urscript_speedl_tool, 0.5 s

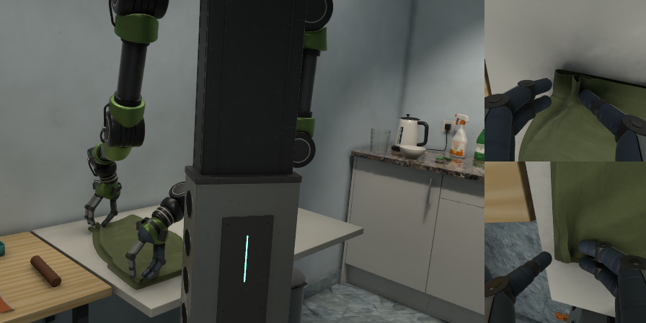R -238 571 1226, -24 94 -24, 65 34 68, 31, tips 0 -25 145, 12 24 147, -12 24 147. L -466 571 1614, -24 94 -25, 65 34 68, 32, tips 0 25 145, 12 -24 147, -12 -24 146. Base. Camera 605, 1 20 98, 100 -6 0

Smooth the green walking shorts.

speedl(in_tool([-0.001, -0.076, 0.028, 0.00, 0.00, 0.00]), a=5) # right
rq_move(192) # right
set_thumb([0.000, 0.000, 0.000]) # right
set_index([0.000, 0.000, 0.000]) # right
set_middle([0.000, 0.000, 0.000]) # right
speedl(in_tool([0.000, -0.079, 0.027, 0.00, 0.00, 0.00]), a=5) # left
rq_move(190) # left
set_thumb([0.000, -0.002, 0.000]) # left
set_index([0.000, 0.000, 0.000]) # left
set_middle([0.000, 0.000, 0.000]) # left
set_base([0.000, 0.000, 0.000])
